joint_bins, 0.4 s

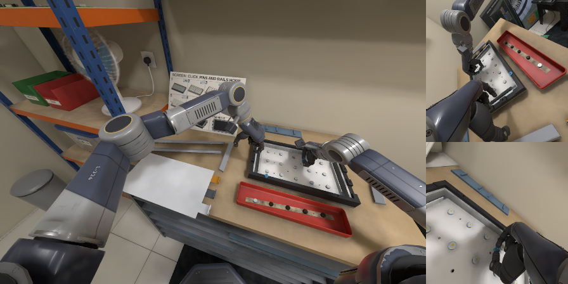R joints 82 80 -88 103 52 -65 48, 499 -410 35, 5 -2 -100, 93 -36 5, 2, tips 18 34 106, 19 58 107, 7 45 65, -10 41 59, -22 41 53. L joints -8 95 -83 50 106 -75 -53, 513 -153 111, 19 11 -98, 29 94 17, 47, tips 15 -4 123, 15 -89 124, 6 -44 74, -10 -40 66, -21 -39 59. Torso joints 494. Base. Camera 117 -5 514, 73 -2 -68, -3 -100 0

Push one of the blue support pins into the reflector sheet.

128 125 125 128 124 130 129 1 128 128 128 128 128 128 128 128 128 128 128 128 128 128 128 128 128 128 128 128 128 128 126 128 128 128 128 128 128 128 128 128 128 128 128 128 128 128 128 128 128 128
